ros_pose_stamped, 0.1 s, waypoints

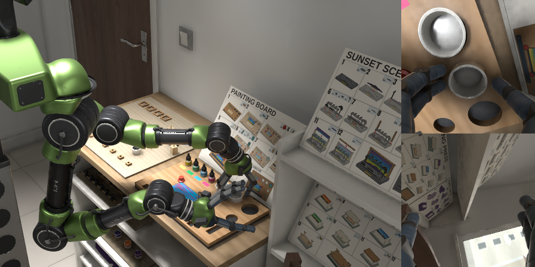R 397 -550 1040, 68 -69 24, -17 17 97, 126, tips 0 -75 146, 12 74 147, -12 74 147. L 589 -318 861, -2 2 -100, 86 -50 -3, 59, tips 0 40 145, 12 -37 146, -12 -37 146. Base. Camera -434 -1352 1952, 55 66 -51, 77 -64 1
right_pose: {position: {x: 0.3973, y: -0.5497, z: 1.0398}, orientation: {x: 0.570, y: 0.231, z: 0.298, w: 0.730}}
right_gripper: {position: 0.1261}
right_thumb: {thumb_x: 0.0000, thumb_y: -0.0749, thumb_z: 0.1456}
right_index: {index_x: 0.0115, index_y: 0.0737, index_z: 0.1467}
right_middle: {middle_x: -0.0115, middle_y: 0.0737, middle_z: 0.1467}
left_pose: {position: {x: 0.5889, y: -0.3176, z: 0.8610}, orientation: {x: -0.867, y: -0.499, z: 0.004, w: 0.012}}
left_gripper: {position: 0.0593}
left_thumb: {thumb_x: 0.0000, thumb_y: 0.0397, thumb_z: 0.1448}
left_index: {index_x: 0.0115, index_y: -0.0368, index_z: 0.1463}
left_middle: {middle_x: -0.0115, middle_y: -0.0367, middle_z: 0.1464}
base: {forward: 0.0000, left: 0.0000, turn_left: 0.000}

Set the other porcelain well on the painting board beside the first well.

right_pose: {position: {x: 0.3973, y: -0.5492, z: 1.0399}, orientation: {x: 0.571, y: 0.231, z: 0.296, w: 0.730}}
right_thumb: {thumb_x: 0.0000, thumb_y: -0.0748, thumb_z: 0.1456}
right_index: {index_x: 0.0115, index_y: 0.0736, index_z: 0.1468}
right_middle: {middle_x: -0.0115, middle_y: 0.0736, middle_z: 0.1468}
left_pose: {position: {x: 0.5889, y: -0.3186, z: 0.8619}, orientation: {x: -0.867, y: -0.499, z: 0.004, w: 0.012}}
left_gripper: {position: 0.0608}
left_thumb: {thumb_x: 0.0000, thumb_y: 0.0397, thumb_z: 0.1458}
left_index: {index_x: 0.0115, index_y: -0.0377, index_z: 0.1463}
left_middle: {middle_x: -0.0115, middle_y: -0.0375, middle_z: 0.1464}
base: {forward: 0.0000, left: 0.0007, turn_left: 0.001}
